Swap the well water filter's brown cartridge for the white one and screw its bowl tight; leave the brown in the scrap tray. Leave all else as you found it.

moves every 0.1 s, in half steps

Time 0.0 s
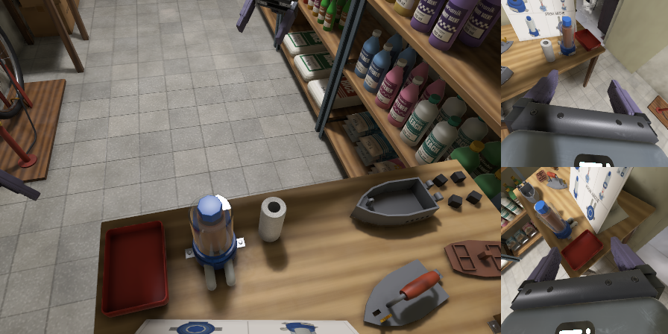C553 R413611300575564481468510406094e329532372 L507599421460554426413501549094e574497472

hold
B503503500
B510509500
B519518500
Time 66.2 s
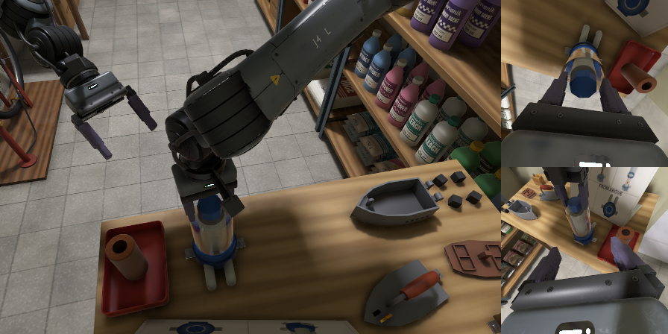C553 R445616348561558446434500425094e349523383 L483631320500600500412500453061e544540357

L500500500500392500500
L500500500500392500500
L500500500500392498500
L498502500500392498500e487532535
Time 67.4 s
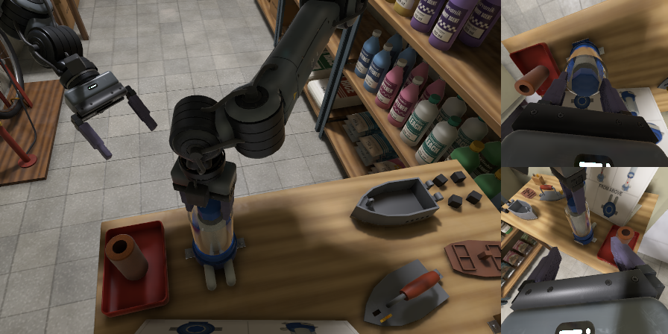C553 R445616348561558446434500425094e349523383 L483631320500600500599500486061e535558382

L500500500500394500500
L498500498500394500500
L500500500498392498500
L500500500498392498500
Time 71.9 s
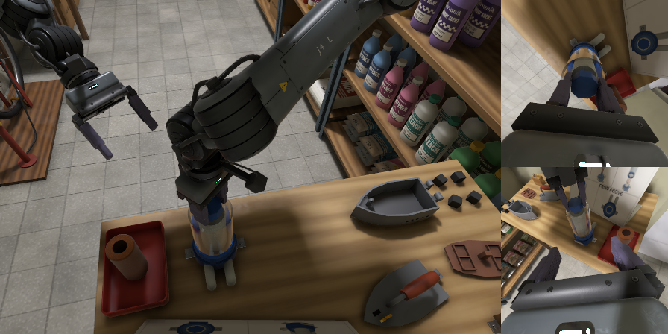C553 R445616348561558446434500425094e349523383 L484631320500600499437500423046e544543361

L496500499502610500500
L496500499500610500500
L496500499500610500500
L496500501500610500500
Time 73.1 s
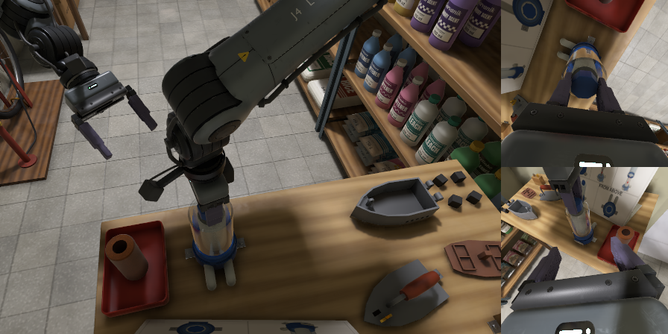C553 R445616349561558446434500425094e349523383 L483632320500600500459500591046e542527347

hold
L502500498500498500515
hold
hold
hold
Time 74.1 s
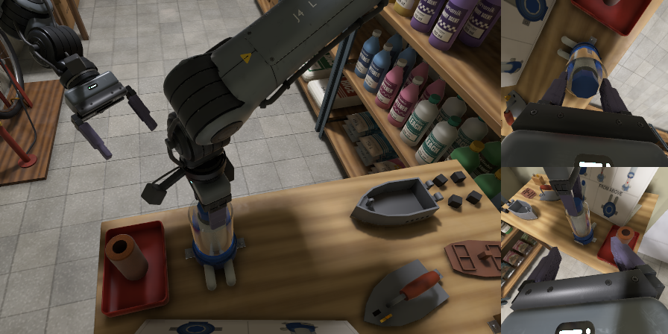C553 R445616348561558446434500425094e349523383 L483632320500600500452500588061e543528348

L498500500500412500500
L500502502500396500500
L500502502500392500500
L500500500500392498500
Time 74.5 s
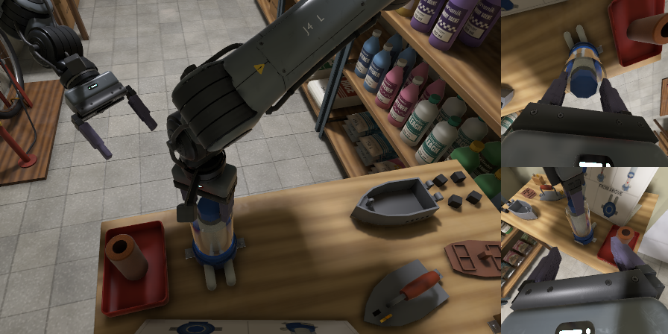C553 R445616348561558446434500425094e349523383 L483632321500600500407500536061e544534353

L500500498500392500500
L500500500500392500500
L502500502500392500500
L498500500500392500500
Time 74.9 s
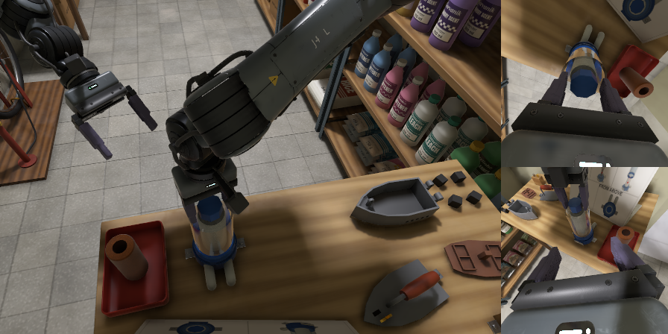C553 R445616348561558446434500425094e349523383 L483632320500600500416500446061e544541358

L500502500500392500500
L498500500500392500500e491532535
L500500500500392500500
L500502500500394500500
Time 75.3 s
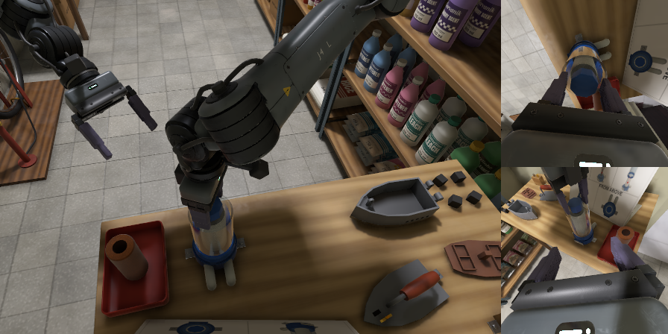C553 R445616348561558446434500425094e349523383 L483632321500600500484500401061e542547365

L500500500500392500500
L500500500500392500500
L500500500500392500500
L500500500500392500500
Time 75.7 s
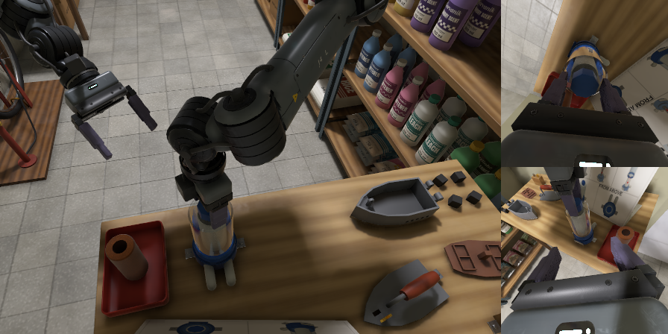C553 R445616348561558446434500425094e349523383 L483632320500600500563500422061e539553374

L498500500500394498500
L498500500500394498500
L500500500500392500500
L502500500498392500500
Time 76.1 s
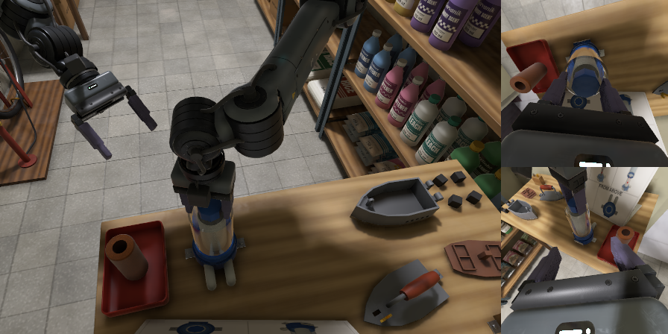C553 R445616348561558446434500425094e349523383 L483632320500600501600500494061e535558384

L500500500498394500500
L498500500500394500500
L498500500500392500500
L500500498498392498500
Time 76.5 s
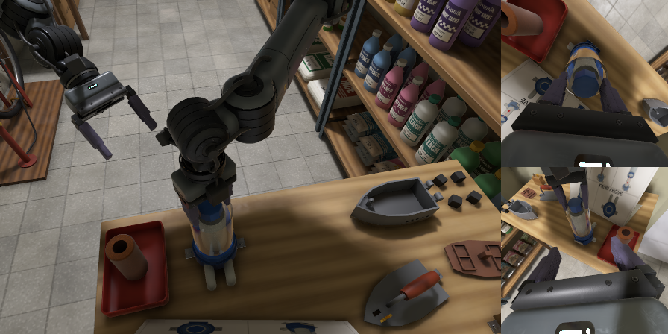C553 R445616348561558446434500425094e349523383 L483632321500600501571500570061e532561393

L500500500498394498500
L502500500500394500500
L500500500500394500500
L500500500498406498500
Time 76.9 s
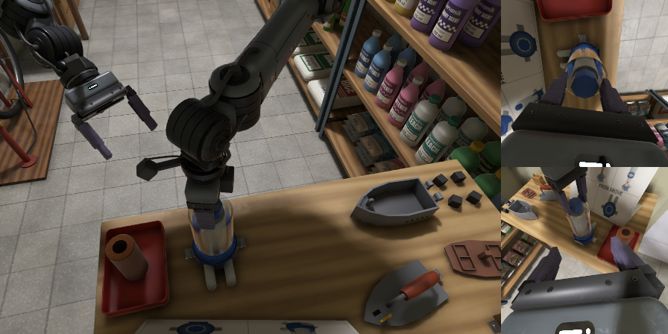C553 R445616348561558446434500425094e349523383 L483632320500600501496499600061e530562397

L498500500498426498500
L500500500500454500500
L500500498500480500500
hold
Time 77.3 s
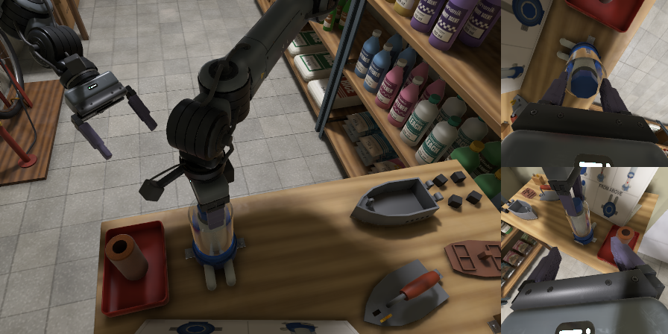C553 R445616348561558446434500425094e349523383 L483632321500600500458500591061e528562398

hold
hold
L500500500500502500460
L500500500500502500460
L500500500500500500460
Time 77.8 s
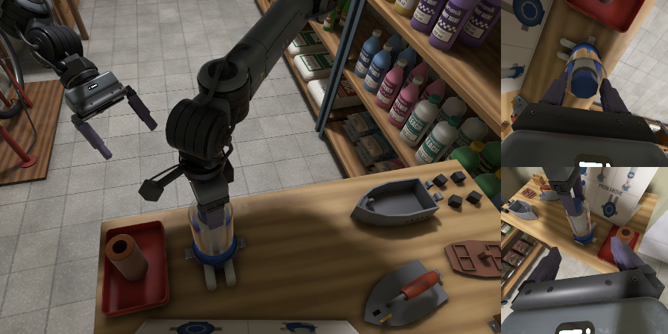C553 R445616348561558446434500425094e349523383 L483632320500600500459500591061e528562398

hold
L500500500500500500460
L500500500500500500490
L500500500500516500490
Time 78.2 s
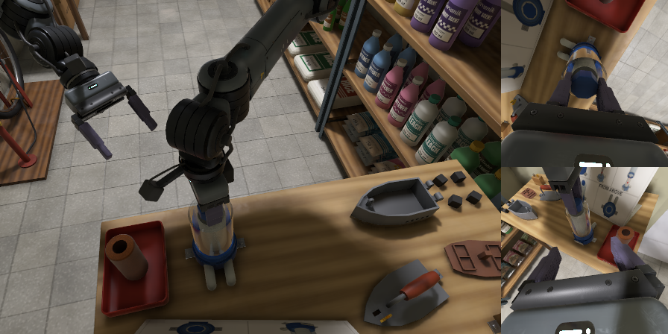C553 R445616348561558446434500425094e349523383 L483632320500600500458500591046e528562398

L500500500500544500490
L500500500500570500500e516500491
L500500500500592500500
L502500498500604500500
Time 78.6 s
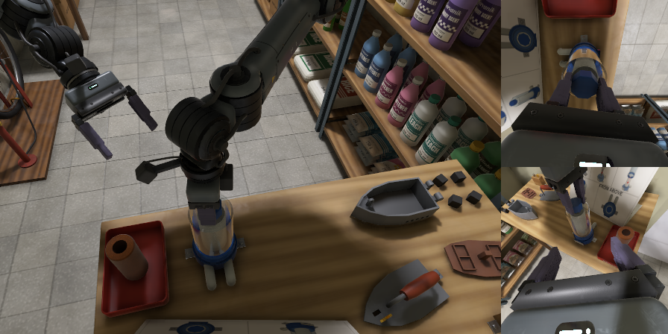C553 R445616348561558446434500425094e349523383 L483632321500600500507500600046e531562396

L502500498500608500500
L502500498500610498500
L499500496500610498500
L499500496498608500500e513488463
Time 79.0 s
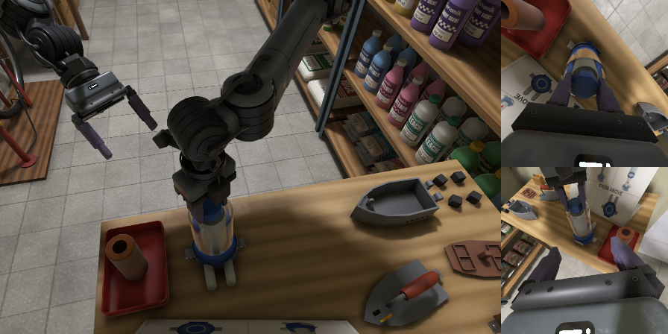C553 R445616349561558446434500425094e349523383 L483632321500600501579500561046e533561392

L499500496498608500500
L499500494498610500500
L497500495498608500500
L497500495498608500500
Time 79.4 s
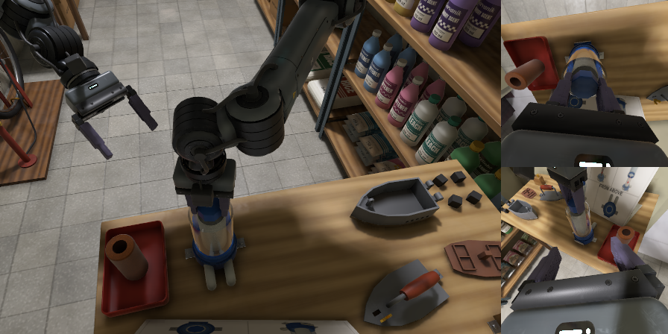C553 R445616349561558446434500425094e349523383 L484632321500600501598500483046e535558383

L497500495498610500500
L495500495498608502500
L495500495498608502500
L495500495498610502500
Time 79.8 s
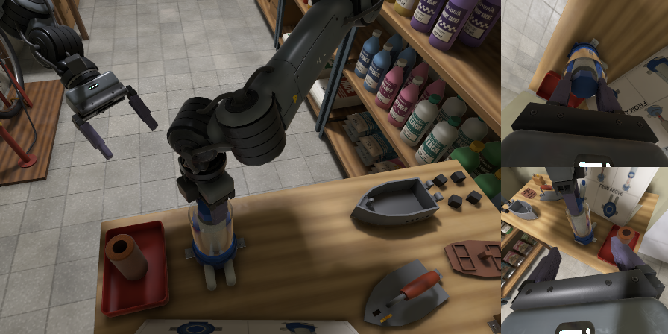C553 R445616349561558446434500425094e349523383 L484632321501600501553500415046e539552373

L493500497498610502500
L493500497498608502500
L493500497500608502500
L494500499500608502500
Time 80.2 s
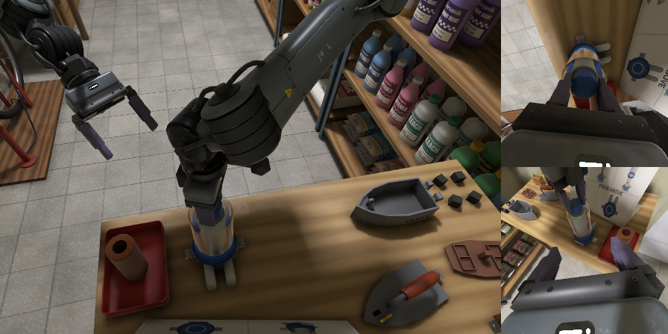C553 R445616348561558446434500425094e349523383 L484632321501600500472500404046e542546364

L494500499500608502500
L494500499500610502500
L494500501500610500500
L494500501500608500500
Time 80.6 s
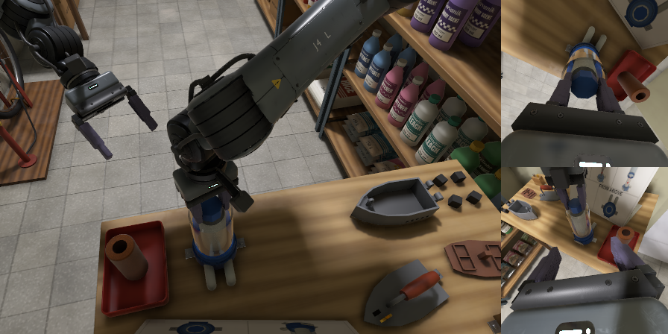C553 R445616348561558446434500425094e349523383 L484632320500600500410500456046e544540358

L494500501500608500500
L496500503500608500500
L496500503500608500500
L496500503500608500500
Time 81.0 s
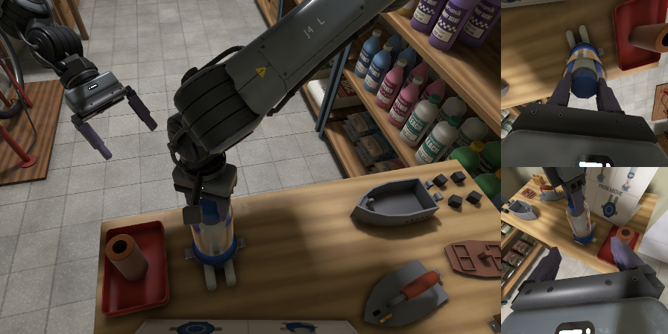C553 R445616348561558446434500425094e349523383 L483632320500600500407500537046e544534352

L498500502500608500500
L498500502500600500500
L500500502500582500500
L500500502500558500500
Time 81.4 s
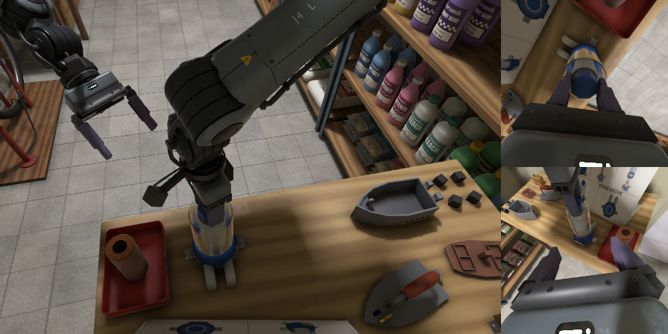C553 R445616348561558446434500425094e349523383 L483632320499600500453500588047e542528348

L500500500502536498500
L500500500
hold
hold
